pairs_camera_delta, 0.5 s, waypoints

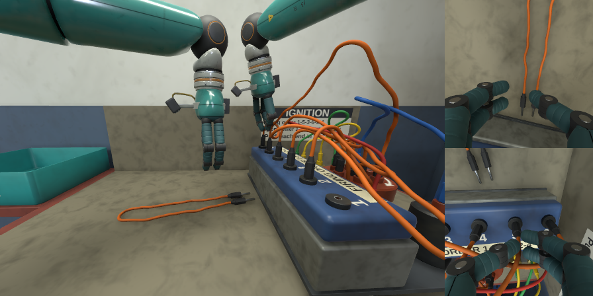R 131 -62 436, 22 91 35, -9 -34 94, 1, tips 0 -7 140, 12 10 143, -12 12 143. L -28 27 331, -1 97 23, -27 -22 94, 24, tips 0 21 145, 12 -20 146, -12 -20 146. Base. Head -4 13. Camera 1071, 0 -97 -23

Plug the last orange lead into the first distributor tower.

R: position x=-10 y=-104 z=-26 rotation rx=+11.5 ry=+18.1 rz=+16.3 grip=+25 thumb thumb_x=+0 thumb_y=-15 thumb_z=+5 index index_x=+0 index_y=+10 index_z=+3 middle middle_x=+0 middle_y=+8 middle_z=+4 | L: position x=+0 y=+1 z=+0 rotation rx=+0.0 ry=+0.1 rz=-0.6 grip=+1 thumb thumb_x=+0 thumb_y=+0 thumb_z=+0 index index_x=+0 index_y=+0 index_z=+0 middle middle_x=+0 middle_y=+0 middle_z=+0 | base forward=+1 left=+0 turn_left=+0.0
